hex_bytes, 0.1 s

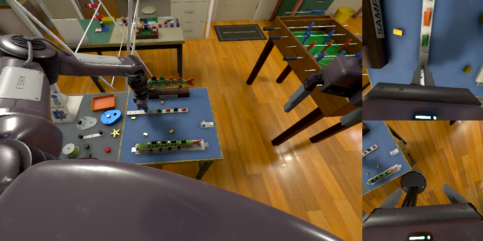R 309 269 181, 0 100 0, 95 0 -30, 110. L -194 654 463, -3 100 0, 7 0 -100, 8. Base. Head 18 59. Camera 1498, 0 86 51, 100 0 0

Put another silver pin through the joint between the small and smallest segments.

8008008008008008000007FA7FD79D800800800F4F800800800800800
